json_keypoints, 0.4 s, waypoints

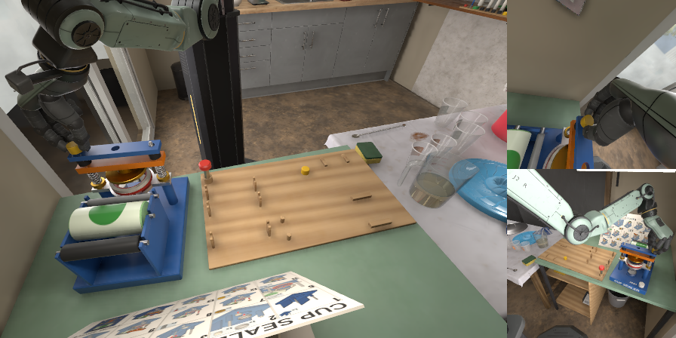R 307 -574 1033, 0 0 -100, -82 -58 0, 16, tips 17 36 149, 30 74 150, 8 68 149, -14 52 68. Camera 850 -520 1328, -57 44 -69, 62 79 -1
{"arm": {"points": [306.7, -574.3, 1153.1, 321.8, -564.2, 1033.2, 292.8, -584.7, 1033.1], "thumb": [17.4, 36.3, 148.5], "index": [30.3, 74.3, 149.8], "middle": [8.1, 67.6, 149.2], "ring": [-13.5, 51.7, 67.7]}}

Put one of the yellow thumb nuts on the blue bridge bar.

{"arm": {"points": [310.1, -578.7, 1153.0, 326.1, -571.6, 1033.0, 293.4, -586.1, 1033.1], "thumb": [17.4, 35.6, 148.4], "index": [29.5, 74.6, 149.8], "middle": [7.9, 67.3, 148.7], "ring": [-13.5, 51.7, 67.8]}}
